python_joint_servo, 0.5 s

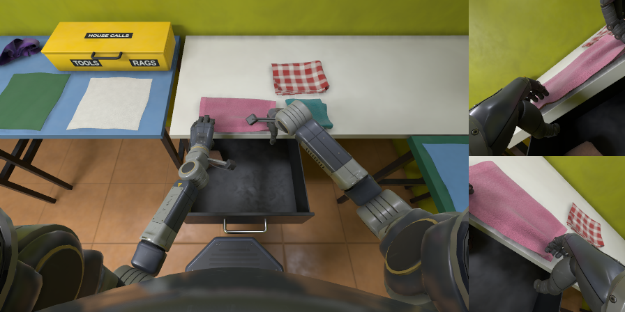R joints 41 35 -76 88 13 -69 39, 530 -134 807, -6 0 -100, 100 0 -6, 63, tips 15 8 124, 20 86 126, 4 86 125, -13 87 122, -28 88 109. L joints 3 -3 -23 82 -64 -19 67, 539 86 785, 57 -3 -82, -82 4 -57, 64, tips 15 -7 125, 21 -87 126, 4 -87 126, -13 -87 122, -27 -90 109. Torso joints 602. Base. Head 0 62. Camera 97 0 1444, 47 0 -88, 0 -100 0
right.servo_j([0.710, 0.606, -1.327, 1.530, 0.226, -1.202, 0.688])
right.gripper.move(0.063)
right.move_thumb(0.015, 0.008, 0.124)
right.move_index(0.020, 0.086, 0.126)
right.move_middle(0.004, 0.086, 0.125)
right.move_ring(-0.013, 0.087, 0.122)
right.move_little(-0.028, 0.088, 0.109)
left.servo_j([0.049, -0.047, -0.402, 1.439, -1.115, -0.324, 1.170])
left.gripper.move(0.064)
left.move_thumb(0.015, -0.007, 0.125)
left.move_index(0.021, -0.087, 0.126)
left.move_middle(0.004, -0.087, 0.126)
left.move_ring(-0.013, -0.087, 0.122)
left.move_little(-0.027, -0.090, 0.109)
torso.move(0.602)
base.move(0.000, 0.000, 0.000)
head.move(-0.001, 1.083)

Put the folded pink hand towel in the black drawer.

right.servo_j([0.912, 0.422, -1.478, 1.607, -0.084, -0.977, 0.723])
right.gripper.move(0.077)
right.move_thumb(0.015, 0.002, 0.124)
right.move_index(0.021, 0.092, 0.125)
right.move_middle(0.004, 0.095, 0.125)
right.move_ring(-0.013, 0.092, 0.122)
right.move_little(-0.027, 0.092, 0.108)
left.servo_j([0.053, -0.058, -0.407, 1.433, -1.261, -0.310, 1.306])
left.gripper.move(0.074)
left.move_thumb(0.015, -0.003, 0.124)
left.move_index(0.021, -0.092, 0.125)
left.move_middle(0.004, -0.092, 0.125)
left.move_ring(-0.013, -0.092, 0.122)
left.move_little(-0.027, -0.093, 0.108)
head.move(-0.001, 1.081)
